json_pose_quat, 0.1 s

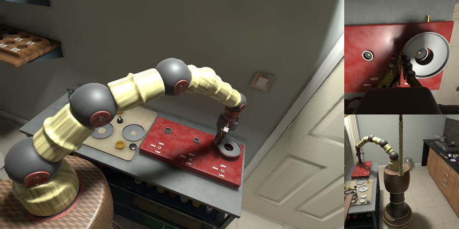R 583 -533 123, 0 0 -100, -4 -100 0, 2. Base. Camera -166 -377 912, 72 11 -68, 28 -95 14
{"arm": {"position": [0.583, -0.533, 0.123], "rotation": [0.002, 1.000, -0.020, 0.002], "gripper": 0.002}, "base": [0.000, 0.000, 0.000]}

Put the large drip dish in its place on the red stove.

{"arm": {"position": [0.583, -0.532, 0.117], "rotation": [0.003, 1.000, -0.020, 0.002], "gripper": 0.000}}
